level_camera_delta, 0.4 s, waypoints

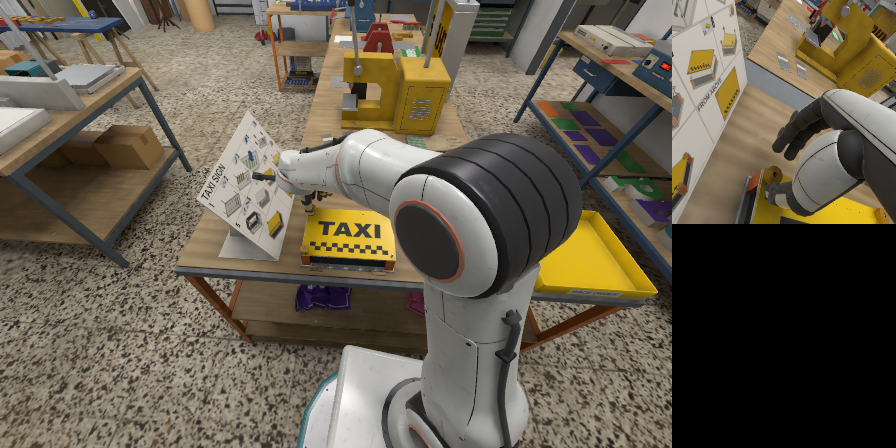R -72 604 585, -2 100 7, 25 -6 97, 43, tips 18 30 178, 34 94 178, 9 94 178, -14 57 93, -30 55 85. Base. Head 11 51. Camera 708, 0 78 63, 100 0 0

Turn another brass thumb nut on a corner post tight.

R490500520500500500494t508506500i500500500m500500500r500500500l500500500 B500500500
